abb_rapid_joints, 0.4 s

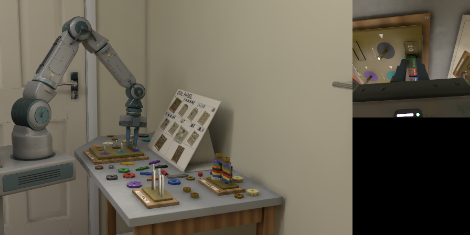R joints -13 31 -24 115 12 45 -87, 483 -57 47, -14 -5 -99, 93 -35 -11, 21. Torso joints 444. Base. Camera -708 -1624 513, 67 72 -18, 74 -68 1
MoveAbsJ [-13.5,31.2,-23.8,114.6,11.6,44.6,-86.8], vmax, fine, tool0;
g_MoveTo 20.8;
Set_torso [443.9];
Set_base [0.0,0.0,0.0];

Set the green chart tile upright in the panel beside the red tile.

MoveAbsJ [-13.4,31.0,-23.8,115.5,13.3,42.0,-88.0], vmax, fine, tool0;
g_MoveTo 0.0;
